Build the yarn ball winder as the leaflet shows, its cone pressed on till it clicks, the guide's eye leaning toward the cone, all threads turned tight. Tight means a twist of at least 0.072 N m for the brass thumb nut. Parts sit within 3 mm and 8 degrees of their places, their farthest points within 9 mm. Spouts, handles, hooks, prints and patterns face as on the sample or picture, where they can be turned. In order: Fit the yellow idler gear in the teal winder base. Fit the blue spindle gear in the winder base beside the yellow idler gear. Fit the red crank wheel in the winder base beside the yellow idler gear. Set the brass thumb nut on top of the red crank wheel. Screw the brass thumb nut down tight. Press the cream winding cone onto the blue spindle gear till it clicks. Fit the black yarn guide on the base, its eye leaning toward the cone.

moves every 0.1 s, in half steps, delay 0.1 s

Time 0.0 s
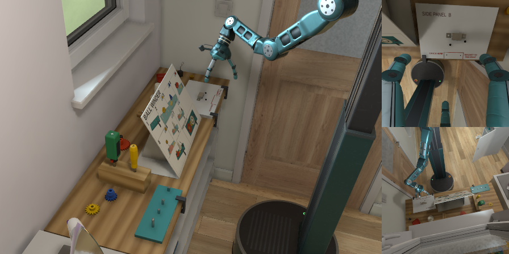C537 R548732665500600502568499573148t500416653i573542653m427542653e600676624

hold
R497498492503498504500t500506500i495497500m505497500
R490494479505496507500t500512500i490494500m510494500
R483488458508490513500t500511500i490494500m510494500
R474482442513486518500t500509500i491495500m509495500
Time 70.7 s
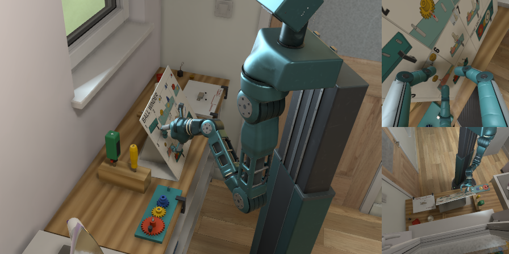C537 R497743548469582548588544483044t500470653i526515652m474515653e562731466

R521478495
R526478492t500501499
R520484497
R509492499
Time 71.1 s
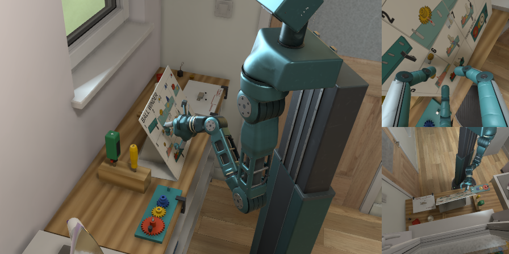C537 R501739547469582548588544483044t500469653i526515652m474515653e562731466

hold
hold
R502500501501496496500t500502500i498499500m502499500
R508500503503488492500i497498499m504498498
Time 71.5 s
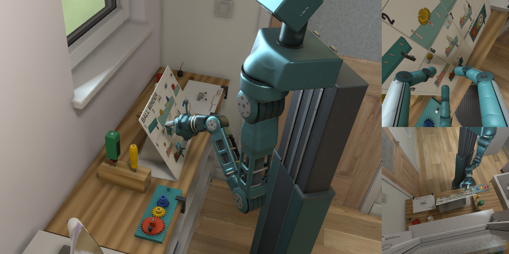C537 R502738547469582548588543483044t500470652i526515652m474515653e562731465

R515498505504480489500t500507498i491495497m510494496
R523498506507474486500t500501500i499499500m502499500
R530496506508472484500t500506498i493496498m507496498
R532494505505474485500t500498501i503502502m496502502
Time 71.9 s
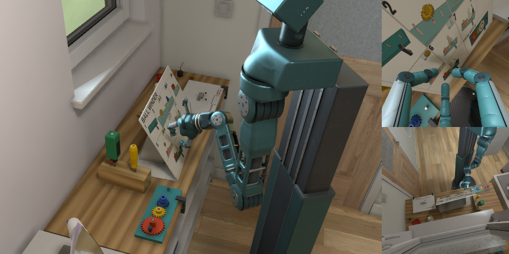C537 R506738548469583547593536499032t500474651i521512651m480512651e560732468

R527496503504480489500
R518496502503486492500m495503502
R510498501
R504500501498498499500
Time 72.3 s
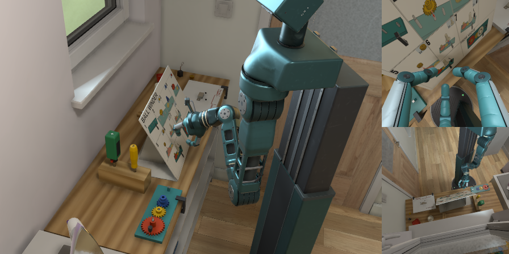C537 R511737549469584545595528513037t500473652i523513652m477513652e558732472

hold
R498500499500500500500
hold
B500500504
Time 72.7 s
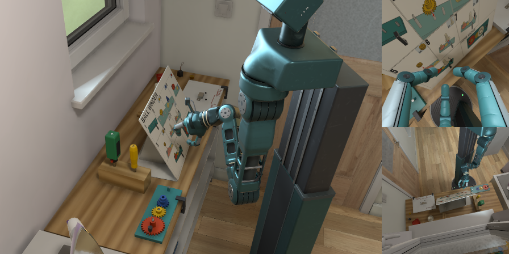C537 R511737549468584545595529513037t500473652i523513652m476514652e558732473

B500500512
B500500523
B500500532
R499500497 B500500540
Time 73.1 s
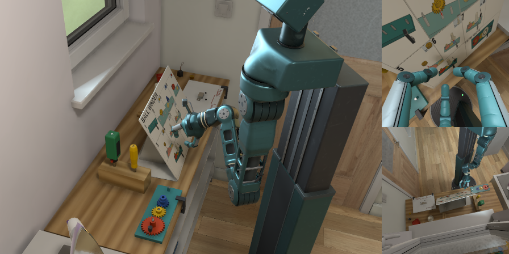C537 R508737546466584543594529518037t500473652i523513652m476514652e558732472

B500500548
B500500556
B500500562
R500500500500498500500 B500500568
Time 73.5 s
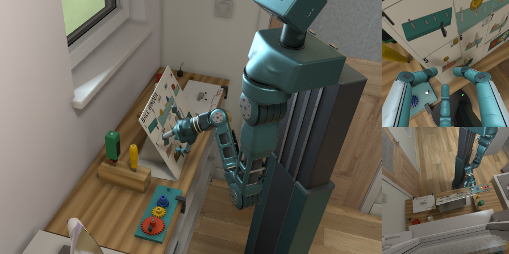C537 R498737534460584538590529532037t500473652i523513652m476514652e559732469

B500500572
B500500576
B500500580
B500500582
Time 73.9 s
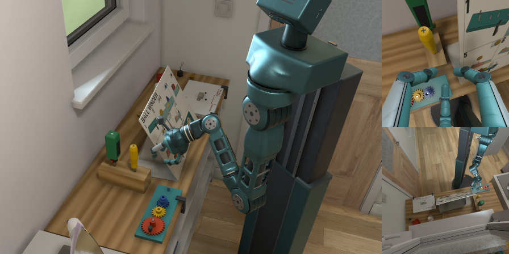C537 R489737518454584529582529549037t500473652i523513652m476514652e561732466

B500500582
B500500582
B500500581
B500500578
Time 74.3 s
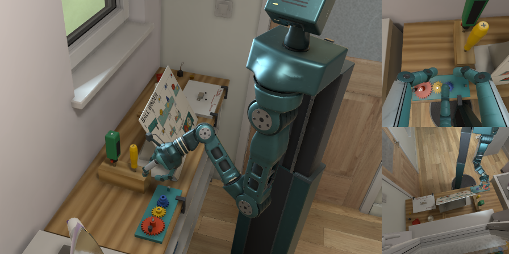C537 R482737495448584517568528568037t500473652i523513652m476514652e565732462

B500500574
B500500570
B500500565
B500500559
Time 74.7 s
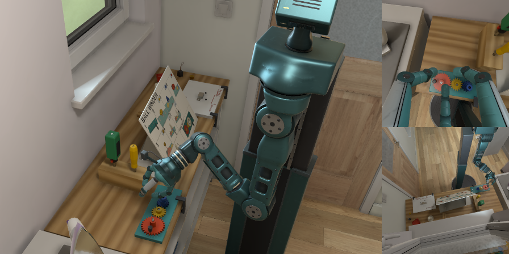C537 R480737471446584503549528582037t500473652i523513652m476514652e568732460

B500500552
B500500544
B500500535
B500500526
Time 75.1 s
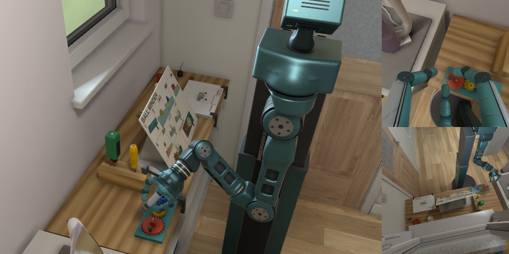C537 R483737457446584495536528589037t500473652i523513652m476514652e571732459

B500500518
R498500502500502500500 B500500509
B498500502
B493500499
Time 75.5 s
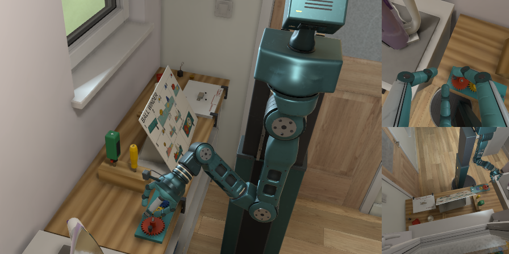C537 R483737453446584493533528590037t500473652i523513652m476514652e573732459

B485500499
B477500499
R503498506 B470500500
B464500500
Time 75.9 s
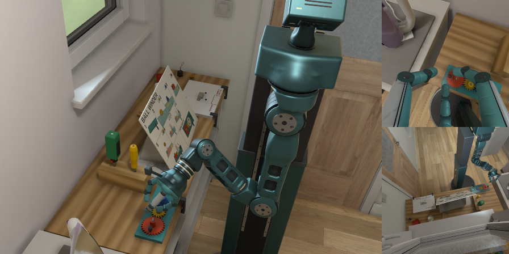C537 R485737458446584494533528590037t500473652i523513652m476514652e574732464

B459500500
B453500499
B447500500
B442500500
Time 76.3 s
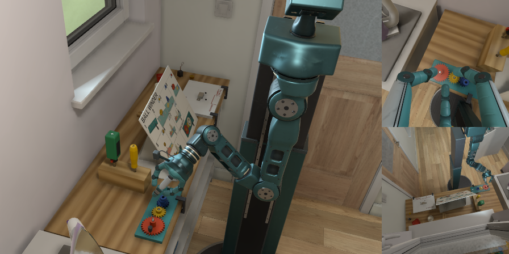C537 R490737478446584494533528590037t500473652i523513652m476514652e579732481

B438500500
B435500500
B432500500
B430500500
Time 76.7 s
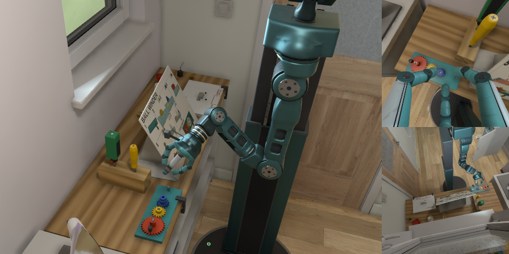C537 R496737501446584493533528590037t500473652i523513652m476514652e586732507

B428500500
B428500500
B427500499
B427500499
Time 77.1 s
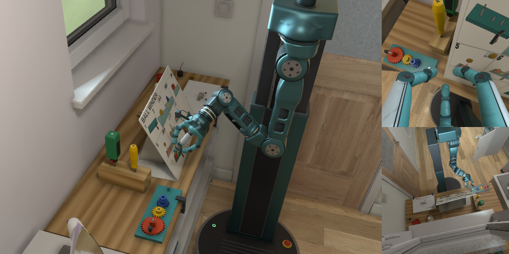C537 R505737534446584493533528590037t500473652i523513652m476514652e594732536

B430500500
B432500500
B434500500
B437500500
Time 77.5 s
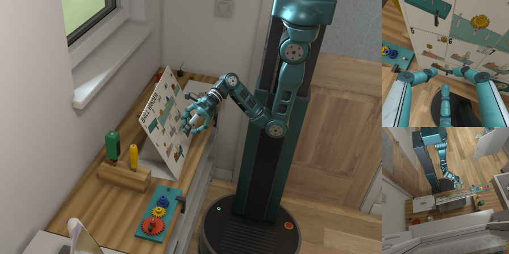C537 R513737564446584493533529590037t500473652i523513652m476514652e602732566

B442500500
B446500500
B451500500
B457500500
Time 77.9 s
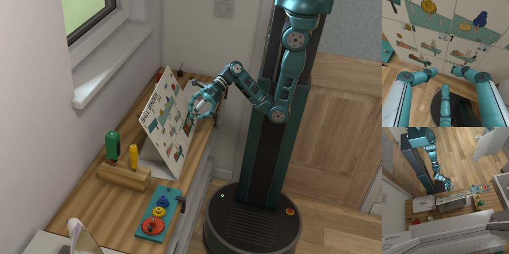C537 R520737588446584493533529590037t500473652i523513652m476514652e608732591

B463500500
B470500500
B477500500
B484500500
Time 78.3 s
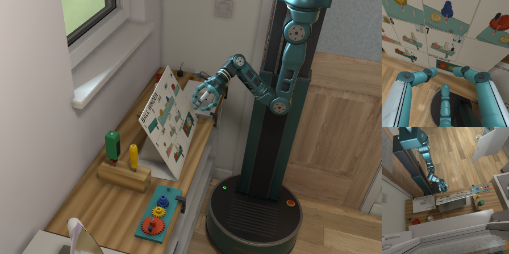C537 R524737603446584493533529590037t500473652i523513652m476514652e613732607

B491500500
B497500498
B500500493
B500500485
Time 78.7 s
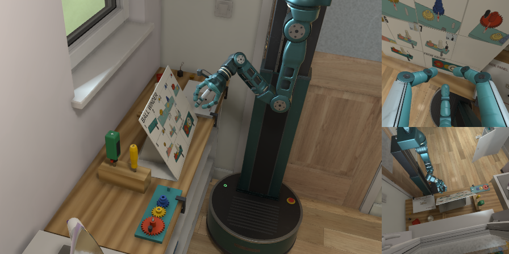C537 R525737606446584493533529590037t500473652i523513652m476514652e614732611

B500500475
B500500466
B500500457
B500500450
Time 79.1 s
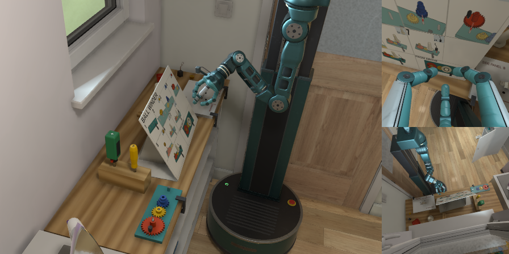C537 R523737614445584498541528587037t500473652i523513652m476514652e613732612

R500500500 B500500443
B500500437
R499500503 B500500431
B500500427
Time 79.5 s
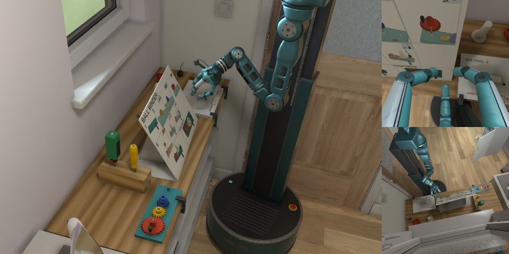C537 R521737631446584508555528578037t500473652i523513652m476514652e609732613

B500500423
B500500421
B500500418
B500500417
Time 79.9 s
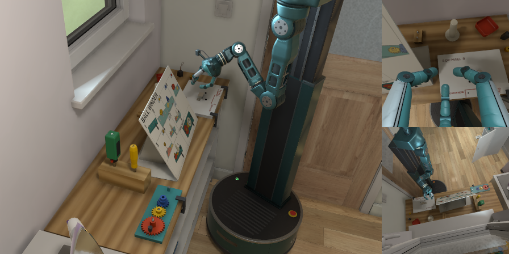C537 R524737654449584520572528563037t500473652i523513652m476514652e605732616

B500500418
B500500419
B500500422
B500500426
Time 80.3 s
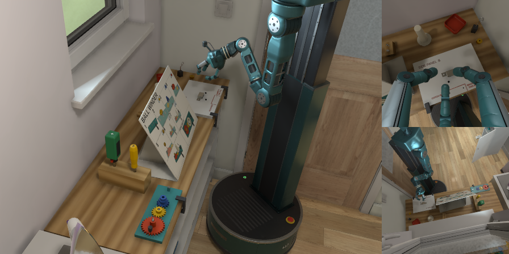C537 R533737676456584532585528544037t500473652i523513652m476514652e602732619

B500500431
B500500435
B500500442
B500500449
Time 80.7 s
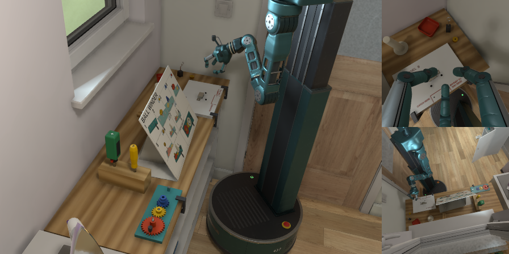C537 R542737691462584539592529528037t500473652i523513652m476514652e600732623

B500500457
B500500465
R499500497 B500500473
B500500482
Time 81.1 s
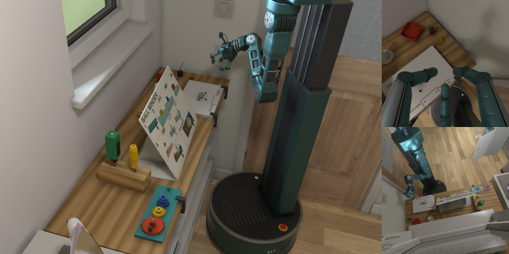C537 R552737702468584544595529514037t500473652i523513652m476514652e599732626

B500500492
hold
hold
R489508509499498497500 B500500500
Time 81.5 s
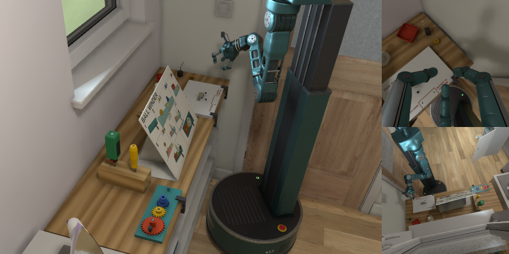C537 R554737703469584545595528512037t500473652i523513652m476514652e599732626

R476518522496496494500
R463532536492494491500
R453540547491492491500
R444546555489490488500
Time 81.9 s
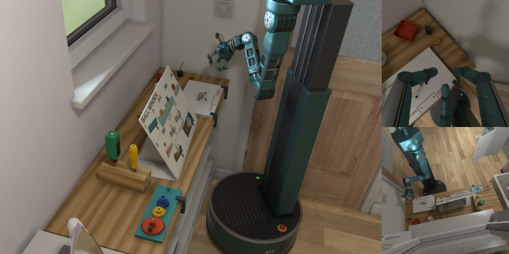C537 R548742708472587541596524514037t500473652i523513652m476514652e597732632

R439548556490490486500
R437548557488490485500
R437548555486490485500
R437548555485490482500
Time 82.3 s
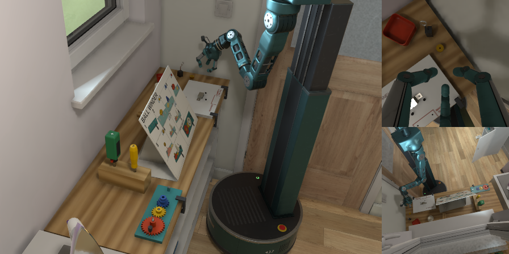C537 R535753720479593531597516519038t500473652i523513652m476514652e590729648

R439548558483490482500
R446546554485492482500
R455546546486494485500
R474540527492496491500
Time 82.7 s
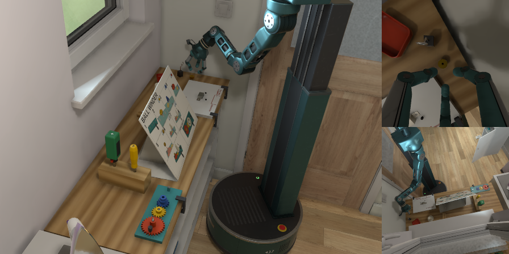C537 R524762730489598519597506524038t500473652i523513652m476514652e578719666

R492530512
R500518500
hold
hold
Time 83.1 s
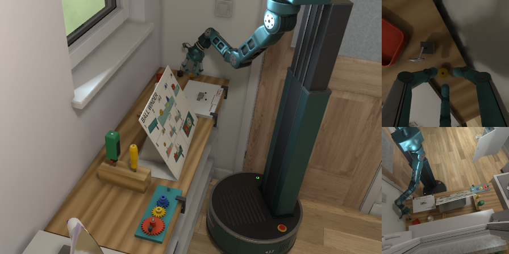C537 R520769734493599516597503526038t500473652i523513652m476514652e573714672

hold
hold
hold
hold
R497514497
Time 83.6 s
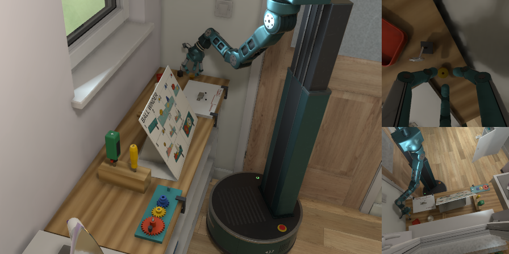C537 R520769734493599516597503526038t500473652i523513652m476514652e574714672

R495528496
R494532498
R498526499
hold
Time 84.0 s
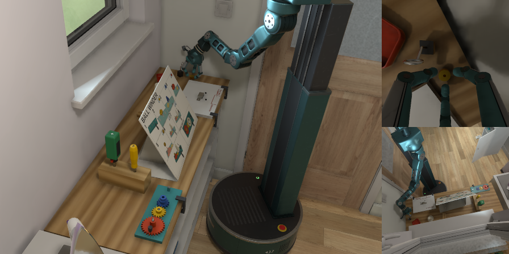C537 R519774734493599516597503526038t500473652i523513652m476514652e573714672

hold
R500500500
hold
hold
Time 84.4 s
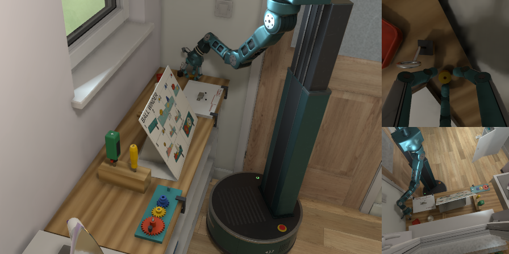C537 R520776733493599516597503526038t500473652i523513652m476514652e573714672

Rt500502500i498499500m502499500
Rt500504500i496497500m504498500
hold
Rt500504500i496497500m504498500
Rt500504500i496497500m504498500
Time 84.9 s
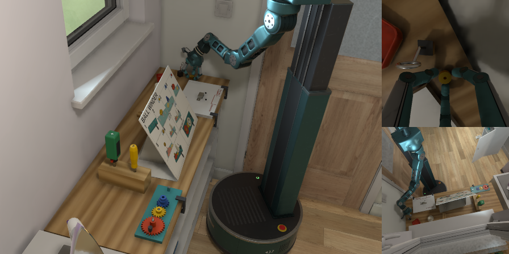C537 R519776733493598516597503526031t500476652i520512653m479512652e573714672

Rt500504500i496497500m504498500
Rt500499500i495497500m501500500
Rt500502499i496498498m504498498
Rt500506498i493496496m508495496
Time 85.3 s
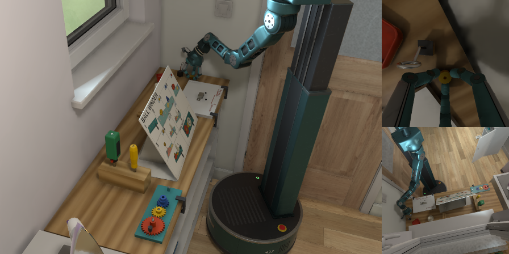C537 R519776733493598516597503526026t500478653i517510653m481511653e573714672

Rt500508497i491495495m510494495
Rt500506497i493496496m508495496
Rt500505498
hold
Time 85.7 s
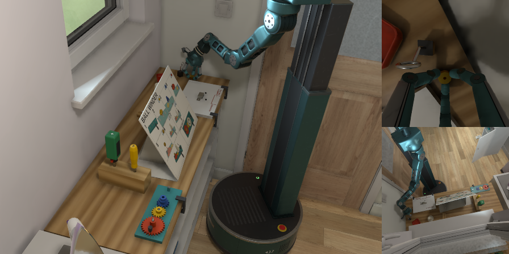C537 R519776733493599516597503526024t500479652i516509652m482510652e573714672

Rm507495497
hold
R500496500
R501480498501498503500
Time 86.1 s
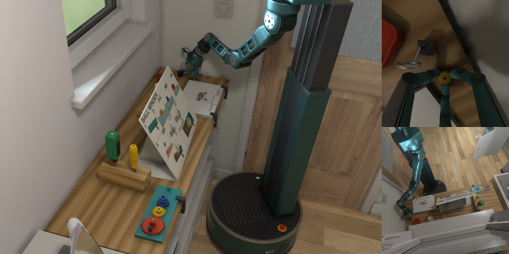C537 R519776733493599516597503526024t500479652i516509652m482510652e573714672

R503464492503498503500
R512450470509494509500
R524444447516490516500
R533444427519486519500t500507497m508494496
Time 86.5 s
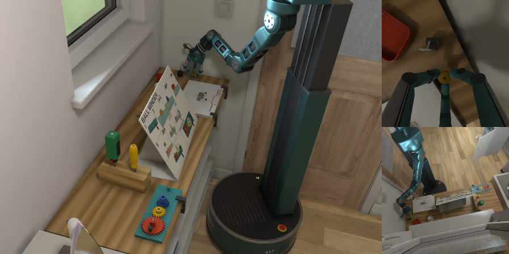C537 R521767730487597520595507529024t500479652i516509652m482510652e576718668

R536446417521484520500i492495496m509493495
R535450415520484517500t500508497i491494496m510493495
R533450414515486513500m510493495
R531450413511486512500m510493495
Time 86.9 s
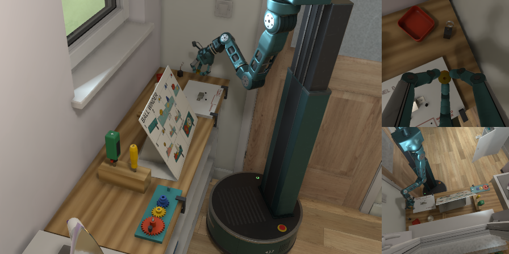C537 R528755712471590532590514541023t500479652i516509652m482510652e587728649

R530450415509486511500m510493495
R529452419506486508500i491494495m510493495
R526456427504488508500m510492495
R520468446501490504500m510492495
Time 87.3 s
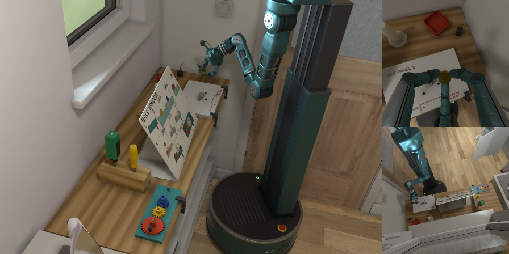C537 R534744695461586534584518551023t500479652i516509652m482510652e595731634

R514480465499494502500m510492495
R506490483m510492495
Rm510492495
Rm510492495
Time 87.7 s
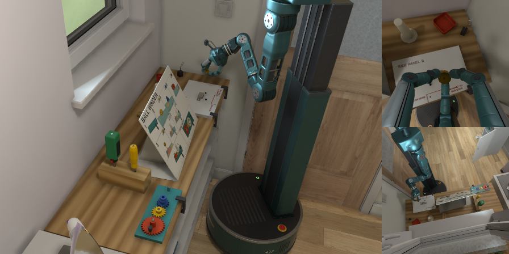C537 R536741688459585533582519554023t500479652i516509652m482510652e598732629

R500500500500498500500m509492495
R500500500i492494496m509492495
Ri492494496m509492495
Ri492494496m509492495
Ri492494496m509492495 B500500505
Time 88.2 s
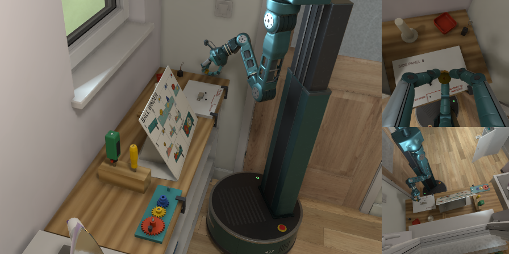C537 R536741688458585533582519555023t500479652i516509652m482510652e598732629

Ri492494496m509492495 B500500513
Ri492494496m509492495 B500500523
Rt500508496i492494495m509492495 B500500532
Ri492494495m509491495 B500500540
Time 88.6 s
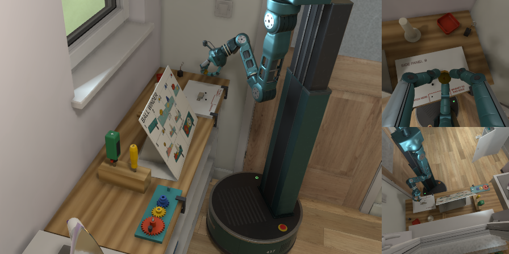C537 R534741685457585531580519557023t500479652i516509652m482510652e598732628

Ri492494496m509491495 B500500548
Ri492494496m509491495 B500500555
R499500497i492494496m509491495 B500500562
Ri492494496m509491495 B500500567
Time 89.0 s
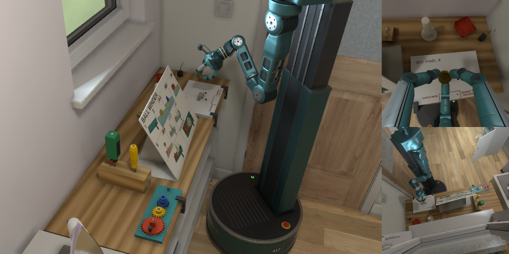C537 R528741673453585525571519568023t500480651i516509652m482510652e598732625

Ri492494496m509491495 B500500572
Ri492494496m509491495 B500500577
Ri492494496m509491495 B500500580
Ri492494496m509491495 B500500581
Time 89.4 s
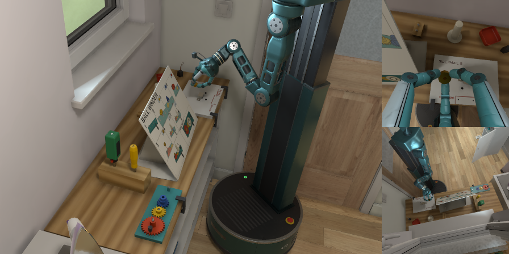C537 R521741652449585515555519581023t500480651i516509652m482510652e600732621

Ri492494496m509491495 B500500582
Ri492494496m509491495 B500500583
Ri492494496m509491495 B500500582
Ri492494496m509491495 B500500578
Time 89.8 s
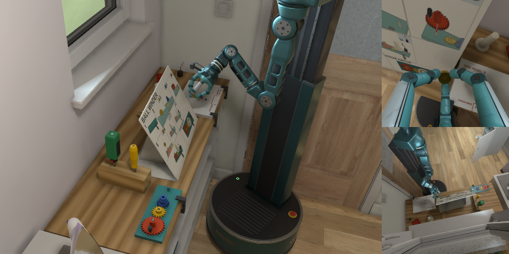C537 R518741627447585502533519592023t500480651i516509652m482510652e603732617

Ri492494496m509491495 B500500574
Ri492494496m509491495 B500500570
Ri492494496m509491495 B500500566
Ri492494496m509491495 B500500560
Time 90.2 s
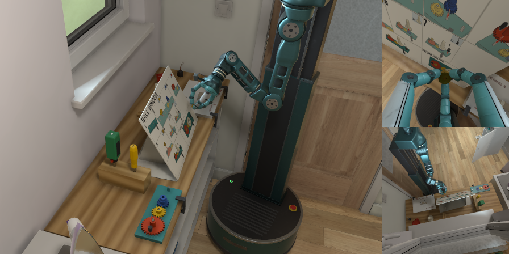C537 R521741607448585491514519597023t500480651i516509652m482510652e607732614

Rt500508497i492494496m509491495 B500500552
Ri492494496m509491495 B500500544
Rm509491495 B500500536
R498500502m509491495 B500500528
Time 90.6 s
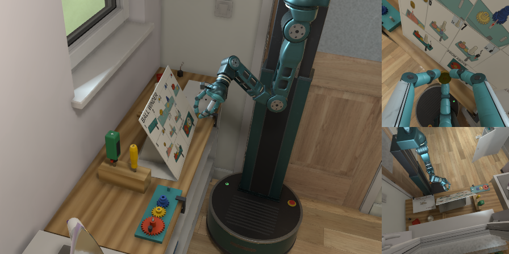C537 R527741590450585482496519598023t500479652i516509652m482510652e609732612

Ri492494497m509491495 B500500518
Ri492494497m509491495 B500500509
Rm509491495 B503500503
Ri492494496m509491495 B512500500
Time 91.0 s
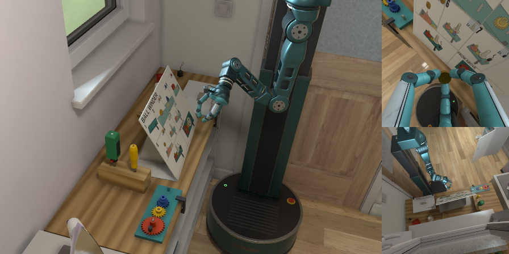C537 R530741584452585479490519598023t500480652i516509652m482510652e610732612

Ri492494496m509491495 B525500500
Ri492494496m509491495 B538500500
Ri492494496m509491495 B548500500
Ri492494496m509491495 B555500500
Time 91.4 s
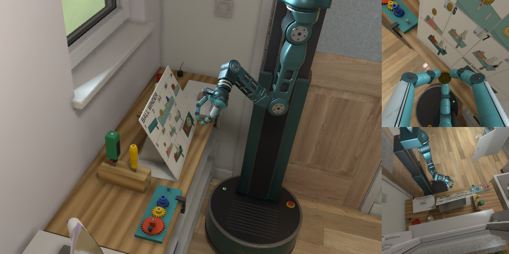C537 R527740576451585478489519598023t500480652i516509653m482510652e608732602

Ri492494496m509491495 B560500500
Ri492494496m509491495 B564500501
Ri492494496m509491495 B565500501
Ri492494496m509490495 B563500501
